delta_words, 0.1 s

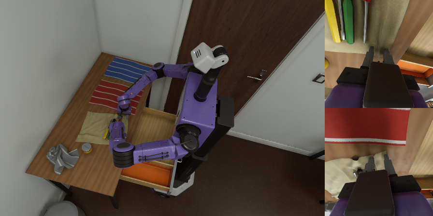R -108 1233 744, 0 100 0, 100 0 -4, 30. L -123 1233 537, 0 100 0, 99 0 -12, 30. Base. Camera 1365, 11 82 56, 99 -14 0

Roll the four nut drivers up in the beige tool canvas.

R left 1 down 3 away 1 tipaway 0 close 4 L left 4 down 3 tipaway 0 close 4 B500500500
